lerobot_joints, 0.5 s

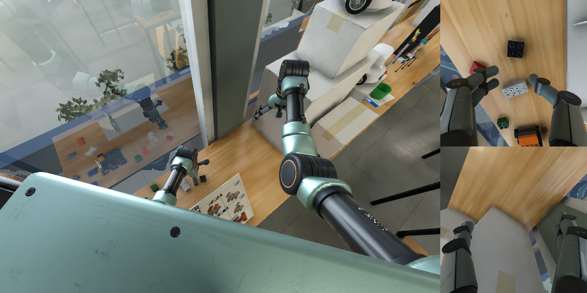R joints 43 -17 58 -12 -102 -81, 614 -91 334, 0 0 -100, 0 100 0, 126, tips 0 -75 146, 12 74 147, -12 74 147. L joints -3 -4 80 -3 -77 31, 384 212 76, 0 0 -100, -86 -51 1, 47, tips 0 33 145, 12 -32 147, -12 -32 146. Torso joints 924. Base. Camera 118 15 928, 47 12 -87, 24 -97 0
{"right_j1.pos": 43.2, "right_j2.pos": -16.7, "right_j3.pos": 58.3, "right_j4.pos": -12.4, "right_j5.pos": -102.4, "right_j6.pos": -81.1, "right_grip.pos": 100, "right_thumb_x.pos": 0.0, "right_thumb_y.pos": -74.9, "right_thumb_z.pos": 145.6, "right_index_x.pos": 11.5, "right_index_y.pos": 73.6, "right_index_z.pos": 146.7, "right_middle_x.pos": -11.5, "right_middle_y.pos": 73.6, "right_middle_z.pos": 146.7, "left_j1.pos": -3.1, "left_j2.pos": -3.5, "left_j3.pos": 79.9, "left_j4.pos": -3.4, "left_j5.pos": -76.9, "left_j6.pos": 31.4, "left_grip.pos": 38, "left_thumb_x.pos": 0.0, "left_thumb_y.pos": 32.8, "left_thumb_z.pos": 145.4, "left_index_x.pos": 11.5, "left_index_y.pos": -31.6, "left_index_z.pos": 146.7, "left_middle_x.pos": -11.5, "left_middle_y.pos": -31.6, "left_middle_z.pos": 146.5, "t1.pos": 924.3, "forward.pos": 0.0, "left.pos": 0.0, "turn_left.pos": 0.0}

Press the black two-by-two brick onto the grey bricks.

{"right_j1.pos": 43.2, "right_j2.pos": -16.6, "right_j3.pos": 58.4, "right_j4.pos": -12.3, "right_j5.pos": -102.5, "right_j6.pos": -81.2, "right_grip.pos": 100, "right_thumb_x.pos": 0.0, "right_thumb_y.pos": -74.9, "right_thumb_z.pos": 145.6, "right_index_x.pos": 11.5, "right_index_y.pos": 73.6, "right_index_z.pos": 146.8, "right_middle_x.pos": -11.5, "right_middle_y.pos": 73.6, "right_middle_z.pos": 146.8, "left_j1.pos": 1.3, "left_j2.pos": -7.3, "left_j3.pos": 70.9, "left_j4.pos": -7.7, "left_j5.pos": -72.0, "left_j6.pos": 30.1, "left_grip.pos": 38, "left_thumb_x.pos": 0.0, "left_thumb_y.pos": 33.0, "left_thumb_z.pos": 145.5, "left_index_x.pos": 11.5, "left_index_y.pos": -31.9, "left_index_z.pos": 146.7, "left_middle_x.pos": -11.5, "left_middle_y.pos": -31.8, "left_middle_z.pos": 146.5, "t1.pos": 924.3, "forward.pos": -0.1, "left.pos": 0.0, "turn_left.pos": 0.0}
